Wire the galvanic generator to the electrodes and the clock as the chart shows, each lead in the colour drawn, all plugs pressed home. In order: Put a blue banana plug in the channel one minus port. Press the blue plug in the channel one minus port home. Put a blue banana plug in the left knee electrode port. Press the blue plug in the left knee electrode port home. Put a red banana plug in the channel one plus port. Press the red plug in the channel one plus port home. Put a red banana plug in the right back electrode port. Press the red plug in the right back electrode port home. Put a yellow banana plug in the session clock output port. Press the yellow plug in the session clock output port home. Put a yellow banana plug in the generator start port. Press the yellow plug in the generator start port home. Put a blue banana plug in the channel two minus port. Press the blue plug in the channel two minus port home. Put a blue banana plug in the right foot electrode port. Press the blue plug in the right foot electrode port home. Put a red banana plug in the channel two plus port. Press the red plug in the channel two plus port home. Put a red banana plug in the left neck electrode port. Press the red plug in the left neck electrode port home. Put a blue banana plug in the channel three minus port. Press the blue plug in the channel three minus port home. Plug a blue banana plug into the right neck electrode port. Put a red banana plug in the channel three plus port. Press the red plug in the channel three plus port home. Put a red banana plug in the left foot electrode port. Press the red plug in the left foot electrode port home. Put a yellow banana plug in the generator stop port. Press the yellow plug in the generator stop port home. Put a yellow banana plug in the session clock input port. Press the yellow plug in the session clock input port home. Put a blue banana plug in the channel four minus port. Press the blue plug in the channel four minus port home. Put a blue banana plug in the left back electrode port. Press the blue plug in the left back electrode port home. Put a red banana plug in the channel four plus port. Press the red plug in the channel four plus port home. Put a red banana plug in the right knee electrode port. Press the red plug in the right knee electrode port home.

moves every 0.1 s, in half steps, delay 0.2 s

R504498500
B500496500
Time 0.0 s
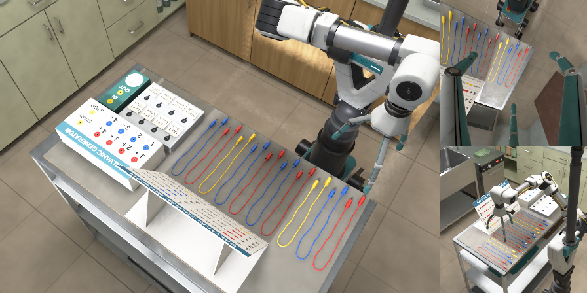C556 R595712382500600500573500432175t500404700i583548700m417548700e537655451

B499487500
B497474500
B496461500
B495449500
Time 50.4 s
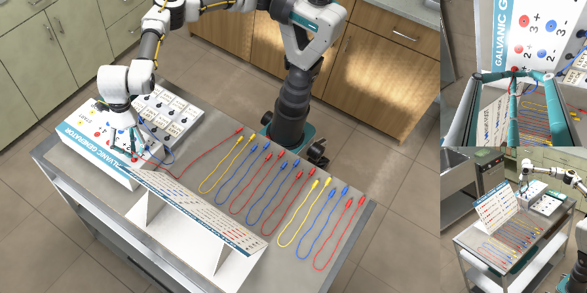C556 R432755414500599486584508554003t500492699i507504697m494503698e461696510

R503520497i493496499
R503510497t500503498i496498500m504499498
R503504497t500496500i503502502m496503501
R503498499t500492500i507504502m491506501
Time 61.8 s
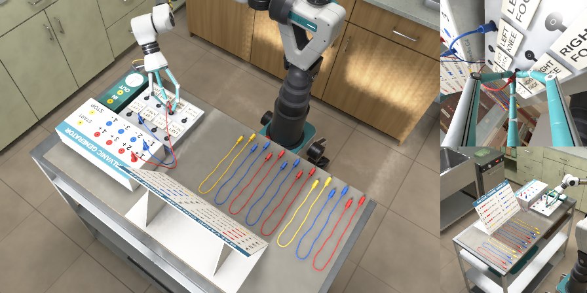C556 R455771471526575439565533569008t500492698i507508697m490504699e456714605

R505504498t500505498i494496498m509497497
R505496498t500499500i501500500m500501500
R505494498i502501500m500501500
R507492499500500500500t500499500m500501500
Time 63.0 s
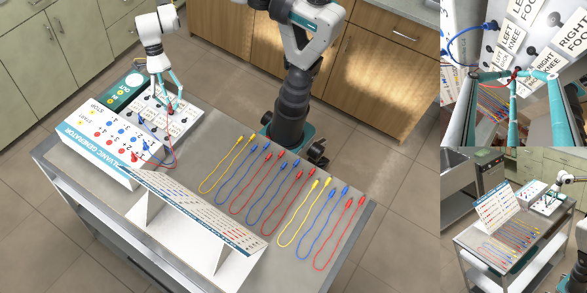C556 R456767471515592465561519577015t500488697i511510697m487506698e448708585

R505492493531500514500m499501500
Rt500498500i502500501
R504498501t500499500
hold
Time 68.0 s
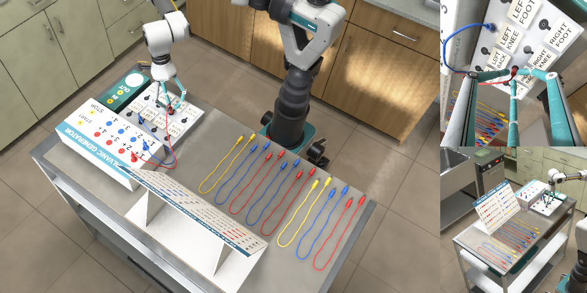C556 R457766470505599488560507580021t500483699i514509700m485509699e446704570

Rt500505500i495497500
R503498499t500505500i496497500m504498500
Rt500505500i495497500
Rt500501500i500500499m503498501
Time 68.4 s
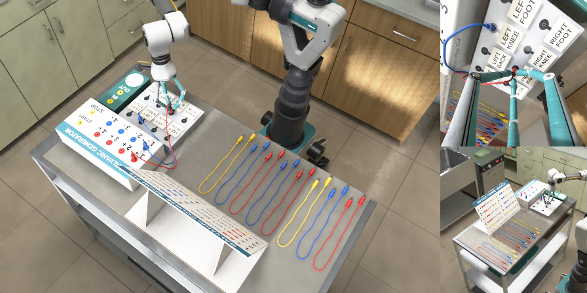C556 R457766470505599488560507580012t500489699i510506700m489507699e446704570

Rt500499499i500500499m503498500
Rm504498500
Rt500501500m501499500
Rt500505499i494496498m505497498
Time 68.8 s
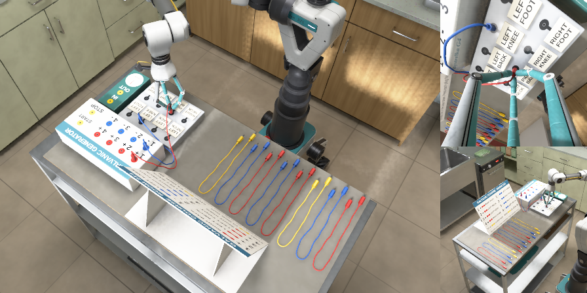C556 R457766470505599488560507580008t500489699i510506700m493504700e446704570

hold
Rm506497498
R502508501t500505499i494497498m506497498
R502518501
R502526501i494496498
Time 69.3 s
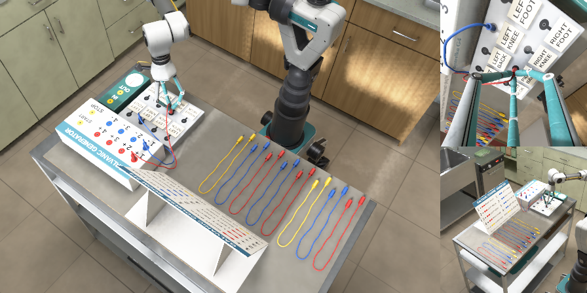C556 R457766470505599488560507580005t500491699i509506699m494503699e446704570

R502532501t500505498i493495497m506497497
R502532501t500506498m507497498
Ri492495497m508496498
hold
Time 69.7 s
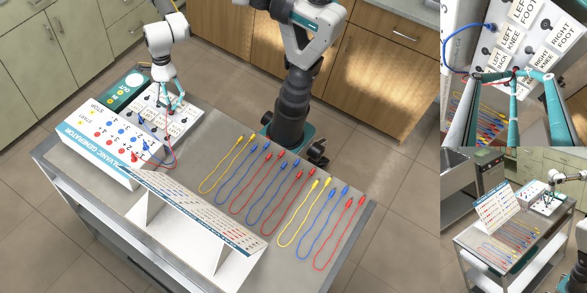C556 R457767470505599487560508580005t500491699i509506699m494503698e446704570

hold
R503518503t500503499i496497499m504498499
R503508503t500499500i500499500m500500501
R501502503i501500500m499501500
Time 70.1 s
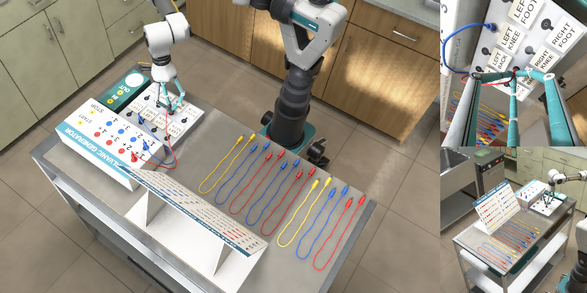C556 R457767470504599487560508580005t500492698i509506698m494503698e446705570

R502498501t500499500i502501500m499501500
R504496501t500498500i502501500m498501500
R504496501t500497500i502501500m497502500
Rt500495501i503502500m496503501
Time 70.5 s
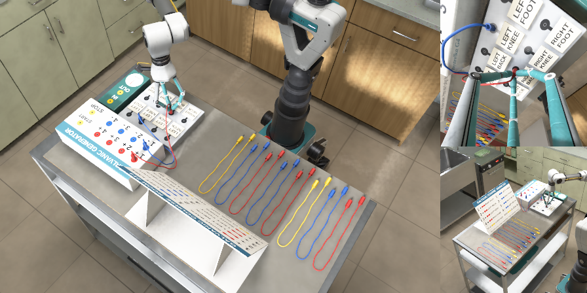C556 R456767470505599488560507580008t500490698i511507699m492504698e446705570

Ri501501500
Rt500497501i501500501m497502501
R504496500i501500501m497501501
Rt500498500m497501500
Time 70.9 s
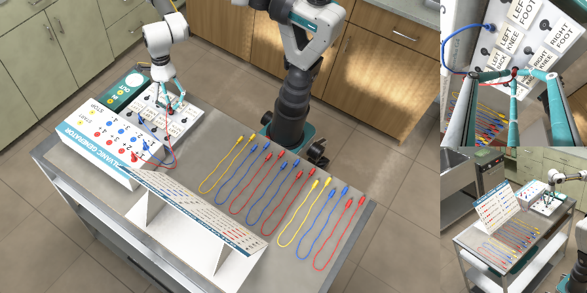C556 R456767470505599488560507580017t500485699i513509699m489507699e446704570

Ri501500500m498501500
Rt500499500i501500500m499501500
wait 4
R502494501
R504490501t500502501i497498500m501499501
Rt500504501i496498500m503498501
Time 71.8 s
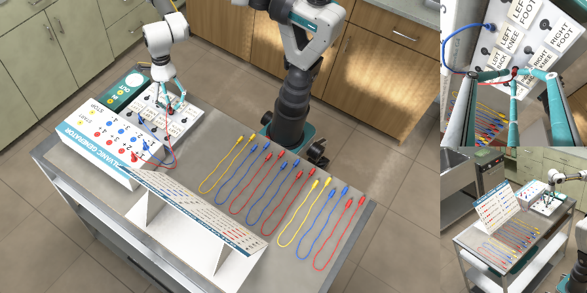C556 R457767470505599488560507580021t500483699i515509700m485508699e446704570

Rt500504500m504498500
Rt500505498i494496498m506497498
Rt500503500i498499500m503499500
Rt500504500i496498500m504498500
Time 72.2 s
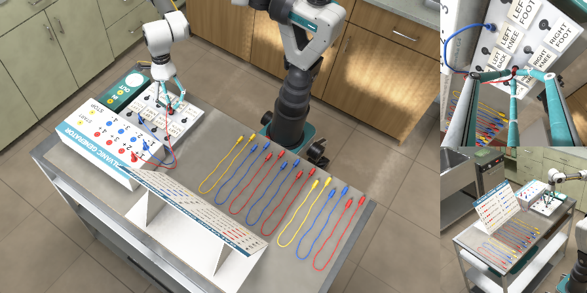C556 R457766470505599488560507580014t500486700i511507700m488507700e446704570

Rt500503501i497498501
Rt500505500i496497500m504497500
Rt500500499i495497500m504498500
Rt500500499i499499499m504497500
